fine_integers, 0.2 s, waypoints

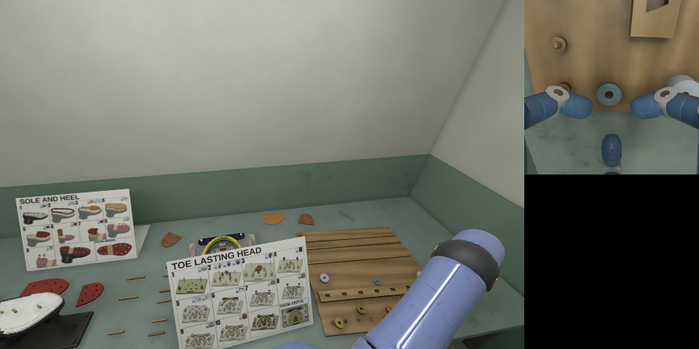R 311 -560 44, 0 0 -100, 85 -53 0, 36, tips 0 -26 133, 23 13 133, -22 13 133. Base. Camera 28 136 807, 82 -14 -56, -16 -99 0
31085,-55995,4358,-27439,-15244,-40,3616,0,-2607,13265,2258,1330,13272,-2241,1309,13261,0,0,0

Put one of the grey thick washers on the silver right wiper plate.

30867,-55573,2415,-27440,-15247,-42,3667,0,-2601,13265,2290,1372,13283,-2251,1356,13272,0,-6,1
